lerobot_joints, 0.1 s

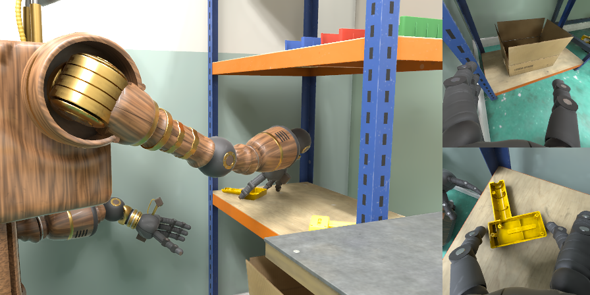R joints 59 -7 38 38 -98 1, 706 -10 547, -11 65 -75, 99 17 0, 109, tips 0 -65 145, 23 100 131, 0 62 147, -23 100 131. L joints -20 -3 112 49 -49 27, 481 90 403, 69 -57 -44, -65 -76 -4, 126, tips 0 76 145, 23 -74 147, 0 -74 147, -23 -74 147. Torso joints 358. Camera -235 -969 873, 63 76 -14, 77 -64 0
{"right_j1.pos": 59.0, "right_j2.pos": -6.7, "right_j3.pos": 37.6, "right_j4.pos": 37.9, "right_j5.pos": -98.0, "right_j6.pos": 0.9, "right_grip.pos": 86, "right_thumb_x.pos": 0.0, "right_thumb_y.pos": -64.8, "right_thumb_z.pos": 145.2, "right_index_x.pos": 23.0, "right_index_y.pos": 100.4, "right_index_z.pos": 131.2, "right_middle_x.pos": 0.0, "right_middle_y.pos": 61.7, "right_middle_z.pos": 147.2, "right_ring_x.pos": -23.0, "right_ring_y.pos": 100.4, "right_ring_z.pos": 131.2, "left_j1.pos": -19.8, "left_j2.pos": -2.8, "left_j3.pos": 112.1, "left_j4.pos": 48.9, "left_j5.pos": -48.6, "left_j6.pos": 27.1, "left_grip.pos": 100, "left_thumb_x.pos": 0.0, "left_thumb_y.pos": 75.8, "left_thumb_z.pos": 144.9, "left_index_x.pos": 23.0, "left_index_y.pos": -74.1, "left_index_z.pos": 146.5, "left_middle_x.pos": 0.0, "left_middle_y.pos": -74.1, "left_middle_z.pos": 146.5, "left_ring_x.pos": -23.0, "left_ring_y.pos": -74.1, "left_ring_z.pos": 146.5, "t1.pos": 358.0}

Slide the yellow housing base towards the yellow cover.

{"right_j1.pos": 59.0, "right_j2.pos": -6.7, "right_j3.pos": 37.7, "right_j4.pos": 37.9, "right_j5.pos": -98.0, "right_j6.pos": 1.1, "right_grip.pos": 79, "right_thumb_x.pos": 0.0, "right_thumb_y.pos": -58.8, "right_thumb_z.pos": 146.2, "right_index_x.pos": 23.0, "right_index_y.pos": 101.4, "right_index_z.pos": 130.2, "right_middle_x.pos": 0.0, "right_middle_y.pos": 50.7, "right_middle_z.pos": 148.2, "right_ring_x.pos": -23.0, "right_ring_y.pos": 101.4, "right_ring_z.pos": 130.2, "left_j1.pos": -19.6, "left_j2.pos": -2.9, "left_j3.pos": 111.9, "left_j4.pos": 48.8, "left_j5.pos": -48.8, "left_j6.pos": 26.9, "left_grip.pos": 100, "left_thumb_x.pos": 0.0, "left_thumb_y.pos": 75.8, "left_thumb_z.pos": 144.9, "left_index_x.pos": 23.0, "left_index_y.pos": -74.1, "left_index_z.pos": 146.5, "left_middle_x.pos": 0.0, "left_middle_y.pos": -74.1, "left_middle_z.pos": 146.5, "left_ring_x.pos": -23.0, "left_ring_y.pos": -74.1, "left_ring_z.pos": 146.5, "t1.pos": 358.0}
